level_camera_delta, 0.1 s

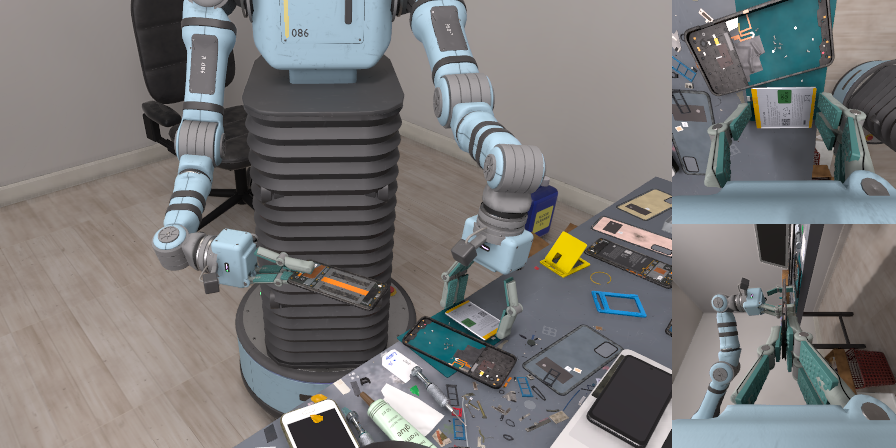R -52 527 707, 96 0 -28, 0 100 0, 5. L 212 547 631, -9 99 -7, -63 0 78, 83. Camera 568, 0 53 85, 100 0 0

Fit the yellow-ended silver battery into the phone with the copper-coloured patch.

R500500500500500500495 L500503500
